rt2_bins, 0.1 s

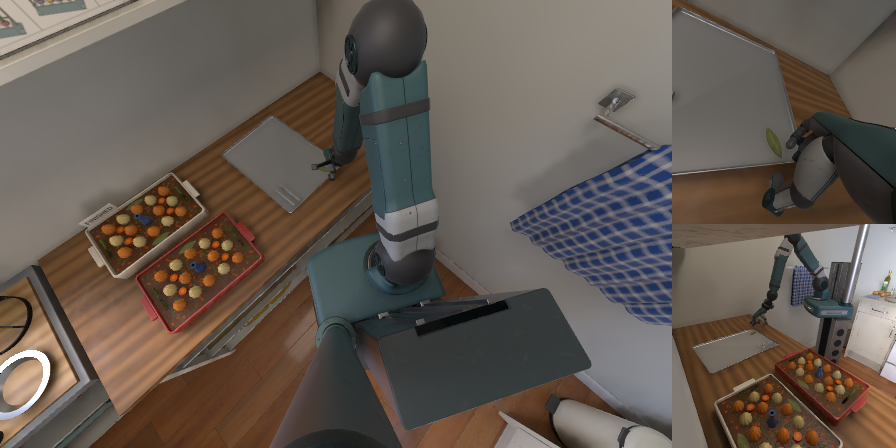R 490 56 51, -12 11 -99, 99 -8 -13, 27, tips 16 18 107, 16 75 108, 7 43 74. Base. Camera -6 159 790, 35 -9 -93, -25 -97 0

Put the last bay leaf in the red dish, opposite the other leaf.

0 131 129 127 135 123 118 188 128 128 128 128 128 128 128 128 128 128 128 128
